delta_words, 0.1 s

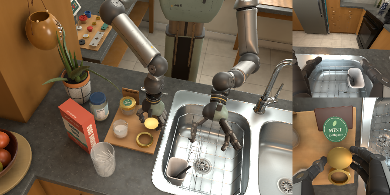R 30 1017 774, -1 100 -2, 97 0 -26, 59, tips 0 -43 145, 23 28 146, 0 34 147, -23 28 146. L 225 885 585, -27 47 -84, -95 0 31, 93, tips 0 56 145, 23 -102 129, 0 -55 147, -23 -101 130. Base. Camera 1062, 0 74 67, 100 0 0

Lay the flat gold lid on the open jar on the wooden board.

R left 16 up 32 near 4 tipaway 0 close 15t500503500i500500500m500496499r500500500 L right 0 open 1t500500501i500500500m500500499r500498498 B500500500
